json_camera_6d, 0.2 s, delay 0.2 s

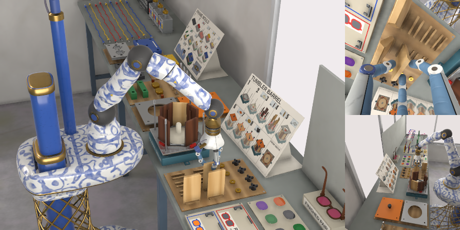R 152 190 2010, 0 85 53, -31 -50 81, 34, tips 0 -25 147, 21 12 147, -21 12 146. Base. Camera 1349, 0 -85 -53
{"arm": {"position": [0.152, 0.190, 2.010], "rotation": [-0.950, 0.162, -0.266, -0.311, -0.505, 0.805], "gripper": 0.034, "thumb": [0.000, -0.025, 0.147], "index": [0.021, 0.012, 0.147], "middle": [-0.021, 0.012, 0.146]}, "base": [0.000, 0.000, 0.000]}

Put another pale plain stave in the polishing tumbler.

{"arm": {"position": [0.152, 0.190, 2.010], "rotation": [-0.950, 0.162, -0.266, -0.312, -0.504, 0.805], "gripper": 0.023, "thumb": [0.000, -0.019, 0.147], "index": [0.016, 0.009, 0.147], "middle": [-0.017, 0.010, 0.146]}, "base": [0.000, 0.000, 0.000]}
